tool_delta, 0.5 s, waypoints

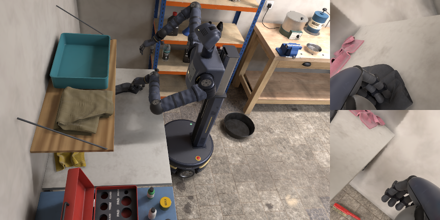R 16 1309 1834, -9 100 -2, -98 -9 -20, 55, tips 15 12 124, 21 82 125, 4 82 125, -13 82 122, -27 84 109. L -26 1381 1479, -10 99 4, 92 10 -38, 30, tips 15 -24 124, 21 -69 126, 4 -69 125, -12 -70 122, -27 -72 109. Base. Camera 2204, 10 73 68, 99 -13 0

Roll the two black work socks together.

R499500500500500500501t500500500i500501500m500501500r500500500l500499500 L499499504500500500485t500493501i500506500m501506500r500505500l500505500 B500500500
